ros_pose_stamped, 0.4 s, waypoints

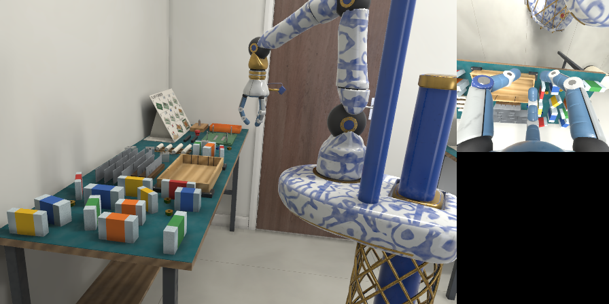R 387 -25 1099, 0 0 -100, 0 100 0, 35, tips 0 -32 147, 19 11 147, -19 11 147. Base. Camera -192 1073 1342, 51 -82 -28, -84 -54 5
pose: {position: {x: 0.3870, y: -0.0247, z: 1.0989}, orientation: {x: 0.000, y: 1.000, z: 0.000, w: 0.000}}
gripper: {position: 0.0346}
thumb: {thumb_x: 0.0000, thumb_y: -0.0318, thumb_z: 0.1468}
index: {index_x: 0.0191, index_y: 0.0113, index_z: 0.1471}
middle: {middle_x: -0.0190, middle_y: 0.0109, middle_z: 0.1471}
base: {forward: 0.0000, left: 0.0000, turn_left: 0.000}

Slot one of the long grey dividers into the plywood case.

pose: {position: {x: 0.3871, y: -0.0247, z: 1.0993}, orientation: {x: 0.000, y: 1.000, z: 0.000, w: 0.000}}
gripper: {position: 0.0222}
thumb: {thumb_x: 0.0000, thumb_y: -0.0233, thumb_z: 0.1468}
index: {index_x: 0.0166, index_y: 0.0094, index_z: 0.1471}
middle: {middle_x: -0.0166, middle_y: 0.0092, middle_z: 0.1471}
base: {forward: 0.0010, left: -0.0010, turn_left: 0.004}
